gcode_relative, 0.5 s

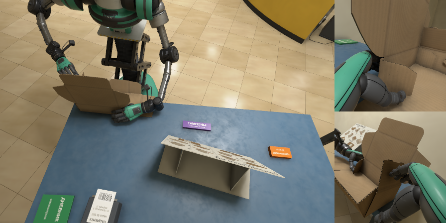R 428 -109 875, 31 58 -76, 64 47 61, 90, tips 15 -5 124, 21 99 126, 4 99 125, -13 100 121, -28 99 105. L 535 140 802, -12 -83 -54, -82 40 -42, 56, tips 24 -15 125, 21 -83 126, 4 -88 125, -13 -98 122, -28 -104 102. Base. Camera 994 458 1631, -52 -6 -85, -18 98 4

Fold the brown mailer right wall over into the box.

T1 G91 G1 X0.3 Y0.2 Z0.3 A0.0 B0.0 C0.0 S90.2
T2 G91 G1 X0.0 Y0.0 Z0.0 A0.0 B0.0 C0.0 S56.3
